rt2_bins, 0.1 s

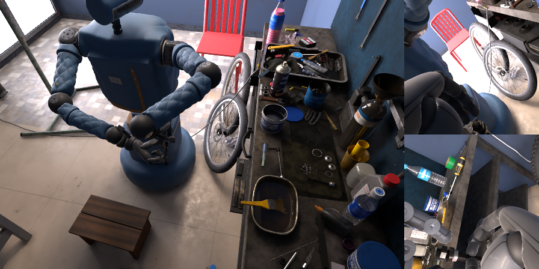R 506 312 86, -42 91 3, 81 39 -44, 0, tips 18 36 108, 24 52 109, 6 45 63, -14 43 56. L 509 307 138, 0 -1 -100, 100 0 0, 24, tips 17 -27 123, 25 -67 125, 6 -67 125, -13 -40 67. Camera 1057 563 876, -63 -13 -76, -20 98 0

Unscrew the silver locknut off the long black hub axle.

0 128 128 128 128 128 128 255 128 128 128 128 128 128 128 128 128 128 128 128 128 128 129 129 128 113 193 128 128 128 128 128 128 128 128 128 128 128 128
